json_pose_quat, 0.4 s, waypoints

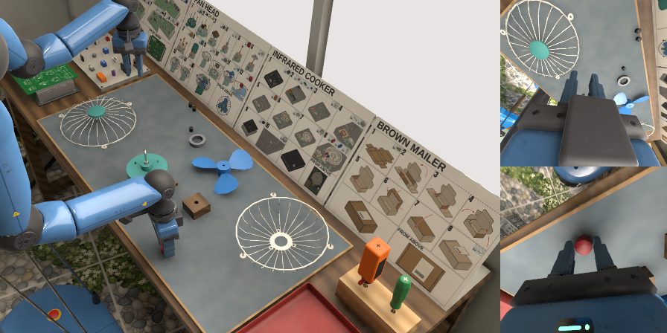R 358 -211 33, 0 0 -100, 27 96 -1, 36. L 572 289 209, -1 -1 -100, 77 -64 0, 24. Base. Camera -18 -973 1131, 46 55 -70, 78 -62 3
{"right": {"position": [0.358, -0.211, 0.033], "rotation": [0.002, -0.134, -0.991, 0.002], "gripper": 0.036}, "left": {"position": [0.572, 0.289, 0.209], "rotation": [0.002, 0.906, 0.423, -0.005], "gripper": 0.024}, "base": [0.000, 0.000, 0.000]}

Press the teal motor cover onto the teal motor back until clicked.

{"right": {"position": [0.365, -0.191, 0.080], "rotation": [0.002, -0.136, -0.991, 0.000]}}
